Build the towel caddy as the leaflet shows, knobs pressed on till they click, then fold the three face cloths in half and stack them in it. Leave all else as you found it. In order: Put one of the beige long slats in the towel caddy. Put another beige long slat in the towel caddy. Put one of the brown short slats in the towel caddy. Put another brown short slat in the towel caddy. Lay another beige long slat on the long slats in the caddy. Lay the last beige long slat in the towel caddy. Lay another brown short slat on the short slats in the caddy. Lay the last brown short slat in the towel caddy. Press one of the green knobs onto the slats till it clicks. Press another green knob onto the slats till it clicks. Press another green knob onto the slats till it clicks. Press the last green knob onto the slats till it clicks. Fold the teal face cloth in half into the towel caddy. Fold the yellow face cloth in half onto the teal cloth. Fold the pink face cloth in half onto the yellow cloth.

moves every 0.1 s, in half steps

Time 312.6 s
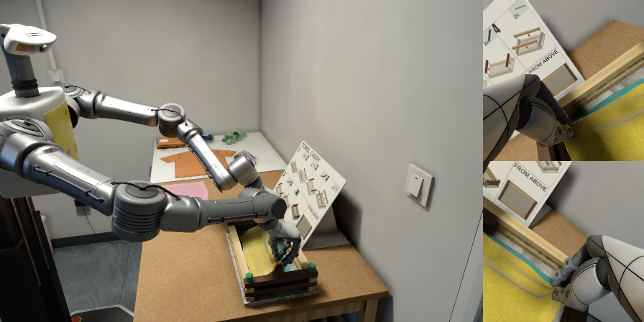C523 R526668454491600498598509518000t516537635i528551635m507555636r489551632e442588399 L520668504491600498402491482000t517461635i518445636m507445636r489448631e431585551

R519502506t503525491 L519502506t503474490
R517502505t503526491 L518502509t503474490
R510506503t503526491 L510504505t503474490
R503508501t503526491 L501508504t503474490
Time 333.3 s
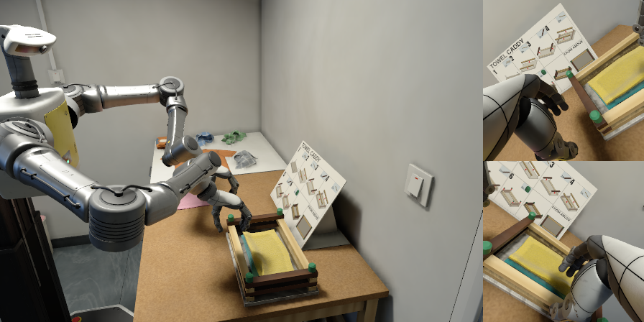C523 R487651474504600501598496518054t513516634i525586635m506586635r489586632e436585388 L478651523505600501402505482055t513484634i525414635m506414635r489414631e423566599

R441502593499500503500 L440504595499500504500e452492587
R441502593 L440506595e447488584
R441502593499500503500 L442504595499500504500
R441504593499498504500 L441502593
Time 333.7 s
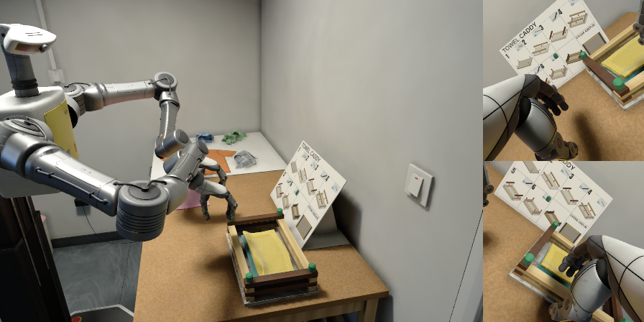C523 R476652493503600500598497518054t513516634i525586635m506586635r489586632e443591403 L467652542503600500402503482055t513484634i525414635m506414635r489413631e412564616

R441504593 L441504593499500504500
R441504593 L443504592e426488568
R444504594501500502500 L443506592501500504500e423486565
R446506593 L446508593e418486563
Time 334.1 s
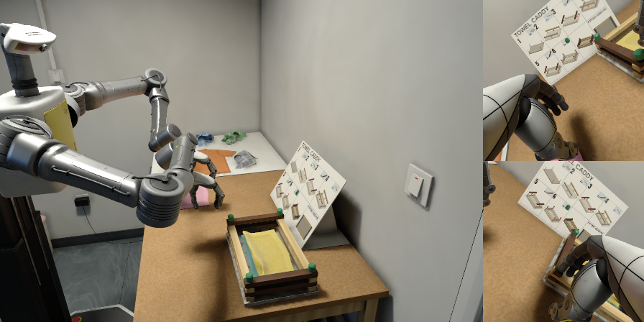C523 R463653515501600500598499519054t513516634i525586635m506586635r489586632e448596423 L454653564501600500402501482055t513485634i525414635m506414635r489413631e396562632

R448510593 L448512594e414488558
R450512594500500500500e504508609 L450512594
R450514594e504488613 L452512593
R453514595e502470616 L453514595
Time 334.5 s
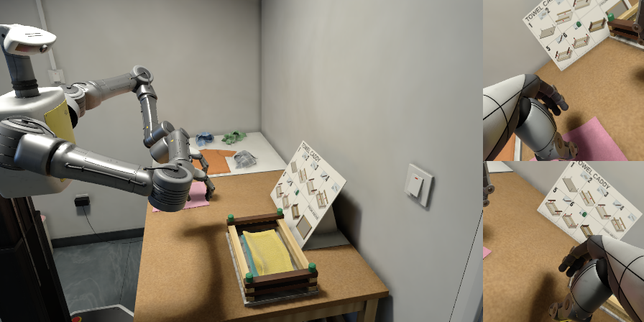C523 R454656532500600500598500518054t513516634i525586635m506586635r489586632e449598445 L445656581500600500402500482055t513485634i525414635m506414635r489413631e377560643

R452514593e493478613 L453514595
R451512591e486476611 L452516593
R453512589e477486603 L453514589
R456512585e471488599 L456512585
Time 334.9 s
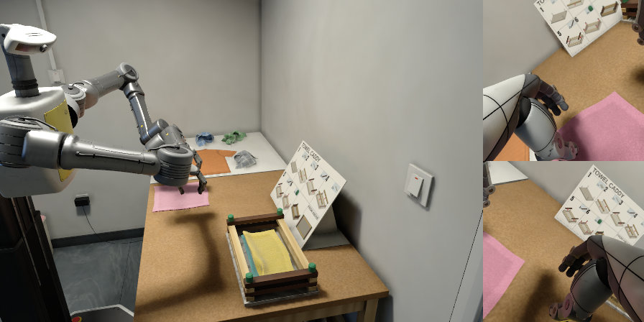C523 R443659554500600499598500518054t513516634i525586635m506586635r489586632e446593468 L434659604500600500402500482055t513485634i525414635m506414635r489413631e358557650

R460516573e471486586 L458514574
R464516559 L462518562
R468520547 L467522550
R466528537 L469528538
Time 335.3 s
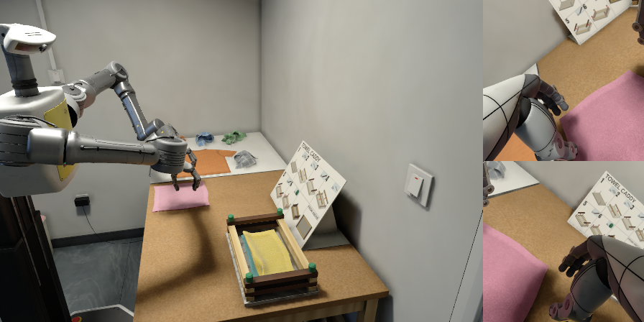C523 R436663568500600499598500518054t513516634i525586635m506586635r489586632e440592484 L426664618500600500402500482055t513485634i525414635m506414635r489413631e347555652

R469536528 L469534528
R471540519501500497500 L471540519
R478538510 L476538511499498498500
R483532506 L483532506
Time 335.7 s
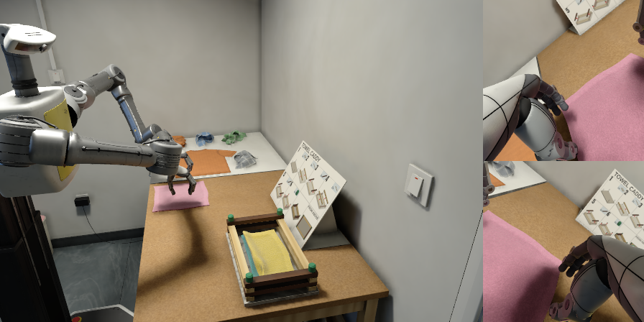C523 R430671573501600500598499518054t513516634i525586635m506586635r489586632e435597490 L421672623501600500402501482055t513485634i525414635m506414635r489413631e344559652

R488528502 L488528502
R492526501 L494526500
R496526499 L495526498
R497526499e488524502 L497526499
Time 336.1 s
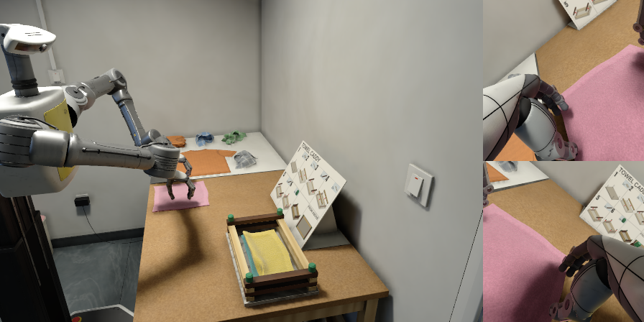C523 R429678574501600500598499518054t513516634i525586635m506586635r489586632e433600491 L419678623501600500402501481055t513485634i525414635m506414635r489413631e344564653

R497524497501500497500e489528498 L499524498501500497500
R499520496e488530496 L499520498
R499516496 L497514497
R499512498 L499510496
